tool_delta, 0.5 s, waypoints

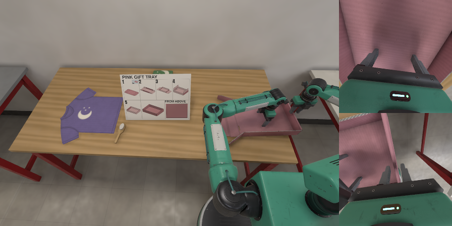R 725 900 632, 1 100 -1, 100 -1 0, 30. L 548 963 629, 0 100 0, 1 0 -100, 95. Base. Camera 1777, -3 81 58, 100 4 0

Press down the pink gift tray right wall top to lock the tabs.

R501500537500500500501 L500501515500499500501 B500500500
